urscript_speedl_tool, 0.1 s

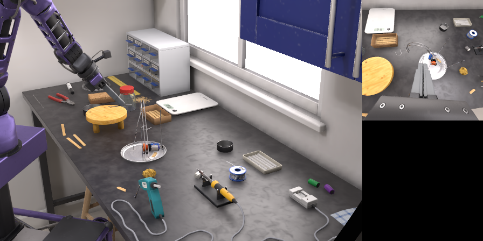R -219 617 1587, 59 78 19, 31 0 -95, 1. Camera 792, -1 40 92, 100 2 0

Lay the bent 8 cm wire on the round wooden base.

speedl(in_tool([-0.074, -0.206, 0.037, -0.07, 0.01, 0.09]), a=5)
rq_move(255)
